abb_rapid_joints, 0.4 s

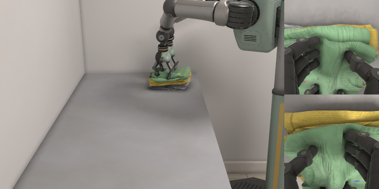R joints 93 16 -120 62 -63 19 -59, 643 -152 84, -2 6 -100, -95 -32 0, 46, tips 0 -33 145, 23 31 146, 0 30 146, -23 30 146. L joints 96 -3 -124 64 -57 19 0, 603 -27 87, 2 -6 -100, 95 31 0, 42, tips 0 31 145, 23 -27 147, 0 -28 147, -23 -28 146. Torso joints 782. Base. Camera -515 1925 763, 52 -79 -33, -84 -54 -3
T_ROB_R: MoveAbsJ [93.1,15.7,-120.0,62.1,-63.1,18.7,-58.9], vmax, fine, tool0;
T_ROB_R: g_MoveTo 45.9;
T_ROB_R: Set_thumb [0.0,-33.5,144.7];
T_ROB_R: Set_index [23.0,30.6,146.0];
T_ROB_R: Set_middle [0.0,30.1,146.0];
T_ROB_R: Set_ring [-23.0,30.4,146.0];
T_ROB_L: MoveAbsJ [95.7,-3.1,-123.6,64.2,-57.1,19.1,0.1], vmax, fine, tool0;
T_ROB_L: g_MoveTo 41.7;
T_ROB_L: Set_thumb [0.0,31.1,144.6];
T_ROB_L: Set_index [23.0,-27.4,146.7];
T_ROB_L: Set_middle [0.0,-28.3,146.6];
T_ROB_L: Set_ring [-23.0,-28.1,146.2];
Set_torso [782.0];
Set_base [0.0,0.0,0.0];

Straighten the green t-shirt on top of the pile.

T_ROB_R: MoveAbsJ [92.9,15.5,-120.2,61.5,-63.0,18.9,-59.2], vmax, fine, tool0;
T_ROB_R: g_MoveTo 45.7;
T_ROB_R: Set_thumb [0.0,-34.0,144.7];
T_ROB_R: Set_index [23.0,29.6,145.9];
T_ROB_R: Set_middle [0.0,29.4,145.9];
T_ROB_R: Set_ring [-23.0,29.9,146.0];
T_ROB_L: MoveAbsJ [95.5,-3.4,-123.8,63.6,-57.0,19.3,-0.1], vmax, fine, tool0;
T_ROB_L: Set_thumb [0.0,31.6,144.6];
T_ROB_L: Set_index [23.0,-26.9,146.7];
T_ROB_L: Set_ring [-23.0,-28.1,146.1];
Set_base [0.0,0.2,0.0];
